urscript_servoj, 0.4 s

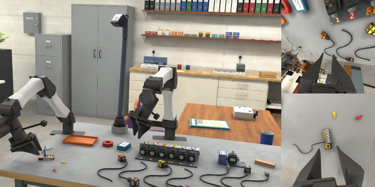R joints -19 43 71 78 68 59, 452 -332 44, -6 43 -90, 99 16 1, 50. L joints 18 21 77 63 67 -18, 429 126 140, 17 -46 -87, 66 71 -24, 28. Camera 1822 179 628, -98 -3 -20, -4 100 4
servoj([-0.3382, 0.7538, 1.2416, 1.3618, 1.1797, 1.0318]) # right
rq_move(85) # right
servoj([0.3100, 0.3645, 1.3467, 1.0912, 1.1752, -0.3151]) # left
rq_move(159) # left

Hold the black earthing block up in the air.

servoj([-0.3336, 0.7673, 1.2871, 1.3075, 1.1777, 1.0518]) # right
rq_move(125) # right
